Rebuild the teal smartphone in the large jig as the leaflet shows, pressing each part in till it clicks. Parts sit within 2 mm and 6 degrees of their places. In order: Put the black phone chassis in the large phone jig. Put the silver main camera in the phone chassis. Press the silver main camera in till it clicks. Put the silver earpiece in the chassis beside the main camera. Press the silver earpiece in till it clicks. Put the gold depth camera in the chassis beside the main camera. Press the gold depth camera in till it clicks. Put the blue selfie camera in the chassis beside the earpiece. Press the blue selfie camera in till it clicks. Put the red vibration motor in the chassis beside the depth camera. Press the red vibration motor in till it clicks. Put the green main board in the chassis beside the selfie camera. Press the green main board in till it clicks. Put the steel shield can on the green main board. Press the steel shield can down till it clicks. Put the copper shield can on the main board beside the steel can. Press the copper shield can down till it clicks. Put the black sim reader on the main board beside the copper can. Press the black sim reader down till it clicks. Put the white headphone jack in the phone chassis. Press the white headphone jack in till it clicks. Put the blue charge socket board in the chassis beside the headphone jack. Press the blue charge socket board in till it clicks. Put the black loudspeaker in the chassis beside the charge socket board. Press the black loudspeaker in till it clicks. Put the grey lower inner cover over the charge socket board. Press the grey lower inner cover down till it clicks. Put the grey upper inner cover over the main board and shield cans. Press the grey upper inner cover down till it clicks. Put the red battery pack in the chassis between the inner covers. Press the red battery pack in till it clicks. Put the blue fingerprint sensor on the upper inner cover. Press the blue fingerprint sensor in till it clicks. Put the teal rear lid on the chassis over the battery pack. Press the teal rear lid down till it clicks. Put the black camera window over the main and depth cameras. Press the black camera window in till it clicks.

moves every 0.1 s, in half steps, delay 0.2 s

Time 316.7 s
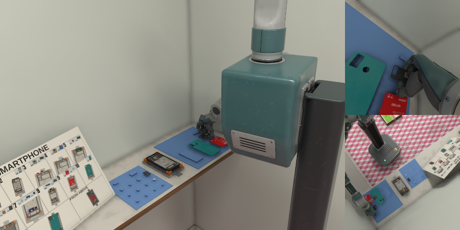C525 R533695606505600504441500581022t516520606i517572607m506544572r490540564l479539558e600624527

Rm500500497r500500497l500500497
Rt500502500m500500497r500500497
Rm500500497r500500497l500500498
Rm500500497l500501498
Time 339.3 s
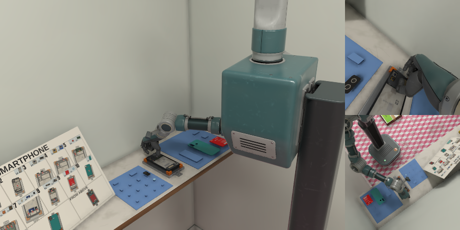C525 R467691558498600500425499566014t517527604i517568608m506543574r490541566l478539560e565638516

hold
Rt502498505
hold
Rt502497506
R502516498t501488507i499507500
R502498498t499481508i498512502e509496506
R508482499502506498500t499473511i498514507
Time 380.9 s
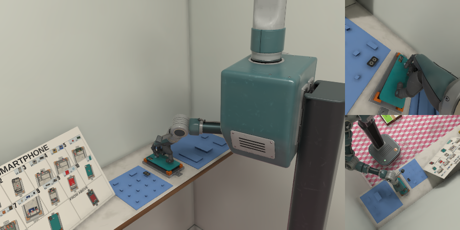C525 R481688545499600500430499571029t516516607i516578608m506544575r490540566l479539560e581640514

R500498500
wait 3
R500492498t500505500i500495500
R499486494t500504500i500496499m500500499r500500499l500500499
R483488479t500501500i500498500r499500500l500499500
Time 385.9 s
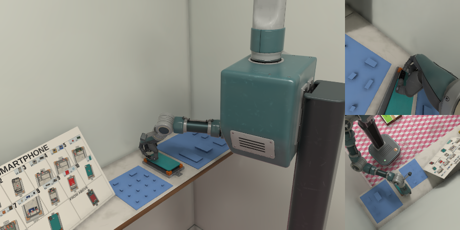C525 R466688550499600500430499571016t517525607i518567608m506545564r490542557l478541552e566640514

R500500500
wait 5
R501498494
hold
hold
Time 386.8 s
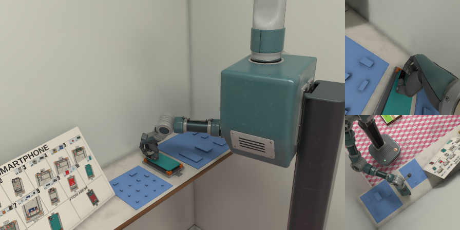C525 R466689551499600500430499571016t517525607i518567608m506545564r490542557l478541552e565639514

hold
R502502498
R502504498500498500500
R502504498
R500502498
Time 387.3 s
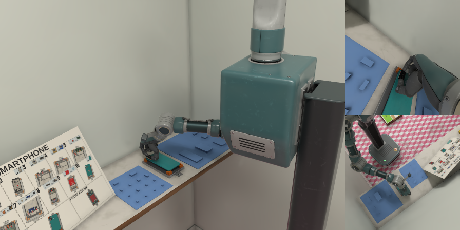C525 R466689551499600500430499571016t517525607i518567608m506545564r490542557l478541552e566640514

hold
R501500496
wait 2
Rt500502499i500498499
Rt500499500i500499500
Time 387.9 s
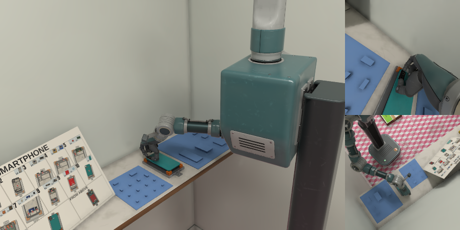C525 R467690551499600500429499571016t517525607i518567608m506545564r490542557l478541552e566640514

Ri500501500
Rt500498500i500502500
Rt500497500i500503500
Ri500503500m500500501
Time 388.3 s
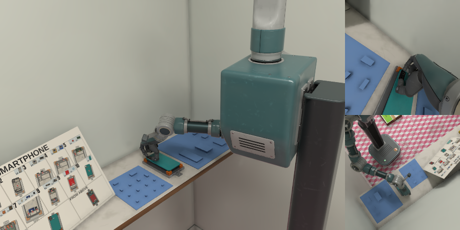C525 R467690551499600500429499571017t517525607i518568608m506545564r490542557l478541552e566640514

Rt499499500m500499505r500498503l501498503
Ri499501500m500499507r500499506l500499503
Rm500499507l501498504
Rm500500505r500500504l500499505
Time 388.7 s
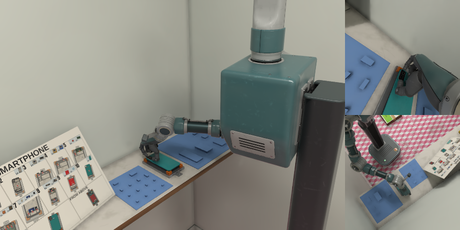C525 R467690551499600500429499571020t517522607i517571608m506544567r490540559l479540553e566640514

R500494498
R500488498r500500502l500500502
R500486498m500500501r500500502l500500501e500492510
hold
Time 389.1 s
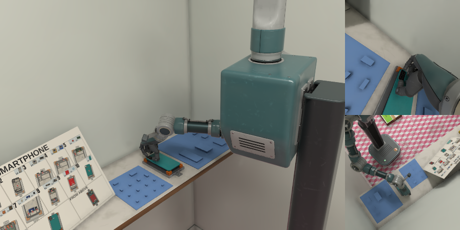C525 R467689551499600500429499571020t517522607i517571608m506544574r490540564l478539559e566639514

hold
hold
hold
R486500510
R476502522500502500500
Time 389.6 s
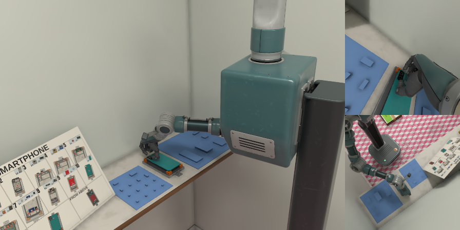C525 R467688551499600500429499571020t517522607i517571608m506543574r490540566l478539559e566639515

R474502524
R486504514
R495504503
R502508498
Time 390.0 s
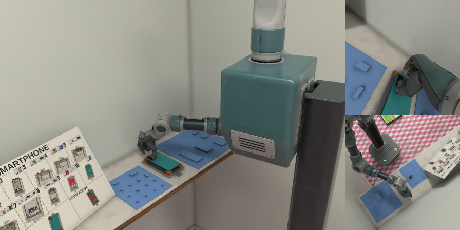C525 R462689555499600500430500571020t517522607i517571608m506543574r490540566l478539559e561637516

R503516496
R503524494
R503528496
R505530497
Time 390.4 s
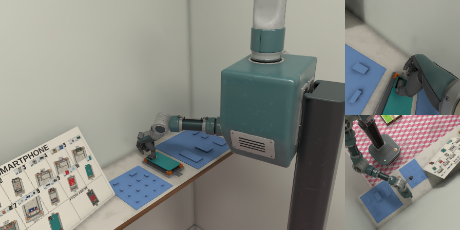C525 R462690555499600500430499571019t516523605i517571608m506543574r490540566l478539559e560637516

R502530498t502499502
Rt502499503
hold
Rt502498504
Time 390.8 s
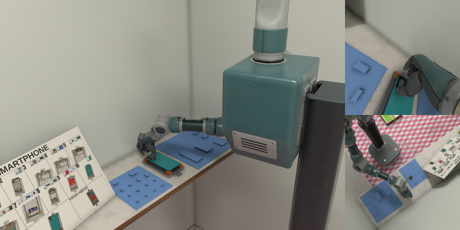C525 R462690555499600500430499571018t515524604i517571608m506543574r490540566l478539559e560637515

Rt503497504
R502514500t501491506i499506500
R502490500t499483511i498511506
R505464497t499474516i499516514
R512446488t499470516i499517516
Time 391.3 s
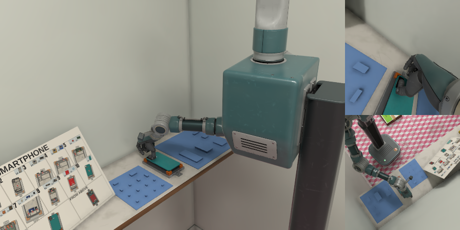C525 R462689556499600500430500571025t516520608i516577610m506543574r490540566l478539559e560637516

R527438472t501472507i500516510
R544434452t501488501i500511503
R563446435t500496499i501510499
R573462425t499501500e575508498
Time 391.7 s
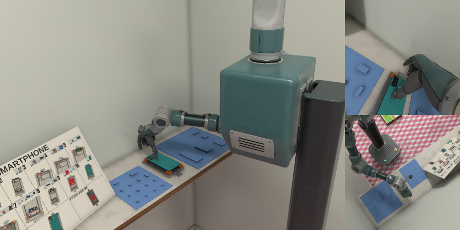C525 R467678551499600500430499571070t516487623i515599625m506544574r490540566l478539559e566637517

R578474421e576506494
R578478421e575504490
R571478424
R561482435
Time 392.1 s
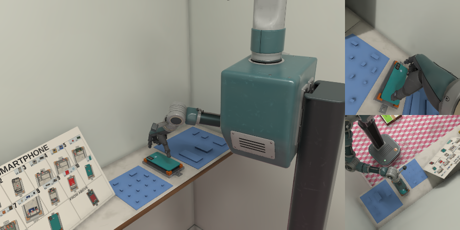C525 R482672536499600501430498571072t515488623i516605624m506544574r490540566l478539559e582639516

R546486451
R532492467
R520494479
hold
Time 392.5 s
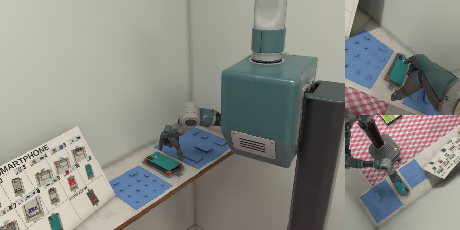C525 R491669526499600500430499571072t515488623i516605624m506544574r490540566l478539559e590639513

hold
hold
hold
hold
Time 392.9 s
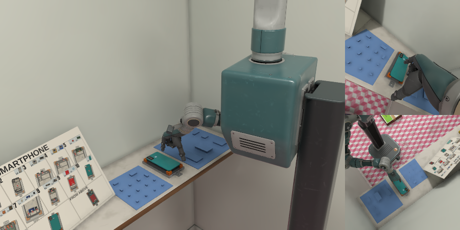C525 R492668525499600500430499571072t515488623i516605624m506544574r490540566l478539559e591639513

hold
hold
hold
hold
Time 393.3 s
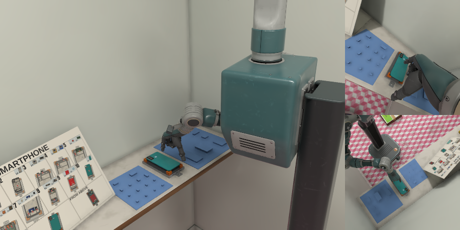C525 R492668525499600500430499571072t515488623i516605624m506544574r490540566l478539559e591639513

hold
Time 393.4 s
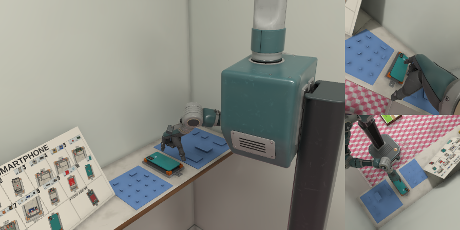C525 R492668525499600500430499571072t515488623i516605624m506544574r490540566l478539559e591639513

hold
hold
hold
hold
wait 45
done
